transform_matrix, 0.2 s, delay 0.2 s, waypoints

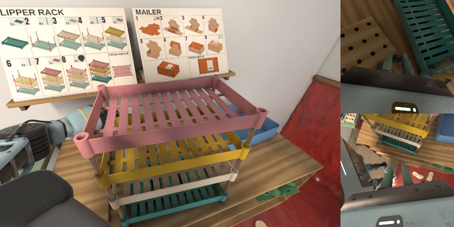R 298 -147 458, 15 55 -82, 96 -27 0, 24. L 540 403 83, 13 -68 -72, -98 -19 0, 23. Base. Head 27 36. Camera 163 39 636, 72 37 -59, 45 -89 0
right matrix: 0.225 0.962 0.153 0.298 0.790 -0.273 0.550 -0.147 0.571 -0.003 -0.821 0.458; gripper: 0.024
left matrix: 0.140 -0.981 0.134 0.540 -0.710 -0.194 -0.677 0.403 0.690 -0.001 -0.724 0.083; gripper: 0.023
base: 0.000 0.000 0.000
head: 0.470 0.627

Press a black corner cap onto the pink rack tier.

right matrix: 0.225 0.962 0.154 0.297 0.790 -0.273 0.549 -0.148 0.570 -0.002 -0.821 0.459
left matrix: 0.275 -0.922 0.273 0.495 -0.663 -0.388 -0.640 0.425 0.696 -0.005 -0.718 0.123; gripper: 0.000
head: 0.469 0.628
